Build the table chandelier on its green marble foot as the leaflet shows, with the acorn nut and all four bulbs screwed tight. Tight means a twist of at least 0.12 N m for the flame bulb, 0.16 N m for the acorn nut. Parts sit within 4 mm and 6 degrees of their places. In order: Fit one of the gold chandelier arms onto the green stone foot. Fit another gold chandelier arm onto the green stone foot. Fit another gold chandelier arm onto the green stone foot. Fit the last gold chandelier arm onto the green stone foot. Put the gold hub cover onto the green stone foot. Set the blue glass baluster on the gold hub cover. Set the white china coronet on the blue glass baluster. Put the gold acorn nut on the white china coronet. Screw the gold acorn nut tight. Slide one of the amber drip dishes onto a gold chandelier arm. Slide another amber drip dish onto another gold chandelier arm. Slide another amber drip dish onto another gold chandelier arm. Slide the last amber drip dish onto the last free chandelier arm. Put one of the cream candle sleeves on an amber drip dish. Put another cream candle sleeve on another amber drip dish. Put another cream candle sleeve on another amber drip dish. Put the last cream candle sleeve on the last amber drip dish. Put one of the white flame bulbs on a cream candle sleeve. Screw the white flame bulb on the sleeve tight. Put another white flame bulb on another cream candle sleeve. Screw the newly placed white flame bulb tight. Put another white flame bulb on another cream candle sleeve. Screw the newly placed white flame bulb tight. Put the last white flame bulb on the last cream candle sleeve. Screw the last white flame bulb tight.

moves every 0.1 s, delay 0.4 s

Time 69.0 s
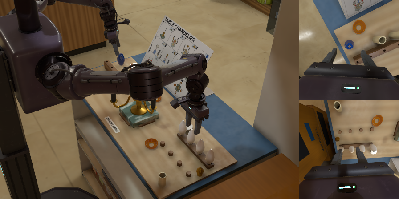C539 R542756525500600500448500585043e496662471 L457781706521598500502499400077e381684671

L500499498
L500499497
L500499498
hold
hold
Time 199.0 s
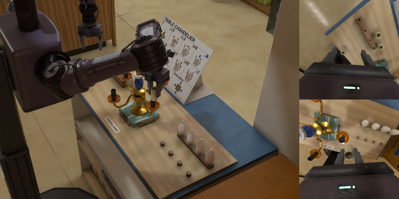C539 R505744567500600499578500437028e499653493 L428756670500600500599500485077e356668668

R499500498
hold
hold
R501502498
R501505497
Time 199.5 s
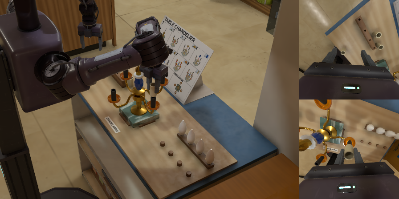C539 R504746573500600500578500437028e500654502 L428756670500600500599500485077e356668668

R501507497
R500508498
R500513498
R499519499e502506507
R499523499e503509507
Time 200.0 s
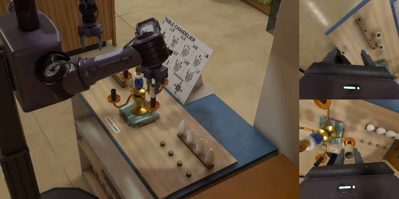C539 R504748573500600500578500437028e500654502 L428756670500600500599500485077e356668668

R500523499
R500518499501500499500
R499511499
hold
hold
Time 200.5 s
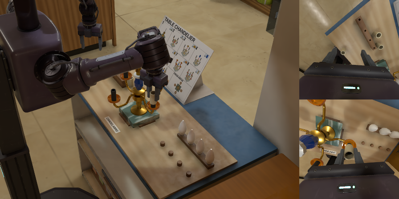C539 R504758573499600499578500437028e501658504 L428756670500600500599500485077e356668668

R500501498499500500524
hold
hold
hold
R499500499
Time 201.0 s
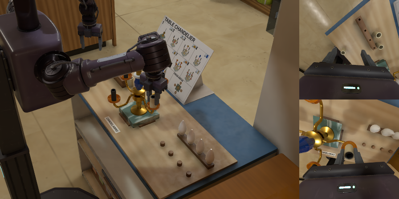C539 R504762573501600500578500437028e502661505 L428756670500600500599500485077e356668668

hold
hold
hold
R500499498
hold
